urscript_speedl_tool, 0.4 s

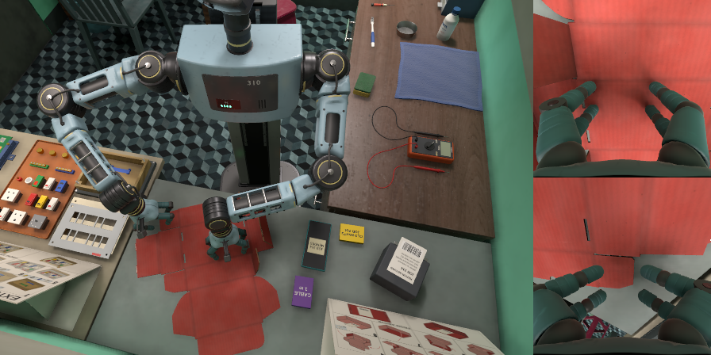R -371 1010 388, 23 97 4, -95 24 -21, 40, tips 19 -28 113, 19 28 113, -19 29 113, -19 -28 113. L -147 1015 298, 3 99 -13, -98 0 -22, 69, tips 19 43 131, 19 -42 131, -19 -43 130, -19 42 130. Base. Camera 1834, -3 88 47, 100 3 0

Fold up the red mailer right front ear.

speedl(in_tool([-0.003, 0.005, 0.000, 0.00, 0.00, 0.00]), a=5) # right
rq_move(162) # right
set_thumb([0.000, 0.000, 0.000]) # right
set_index([0.000, 0.000, 0.000]) # right
set_middle([0.000, 0.000, 0.000]) # right
set_ring([0.000, 0.000, 0.000]) # right
speedl(in_tool([0.000, 0.000, 0.000, 0.00, 0.00, 0.00]), a=5) # left
rq_move(97) # left
set_thumb([0.000, 0.000, 0.000]) # left
set_index([0.000, 0.000, 0.000]) # left
set_middle([0.000, -0.002, 0.002]) # left
set_ring([0.000, 0.000, 0.000]) # left
set_base([0.000, 0.000, 0.000])
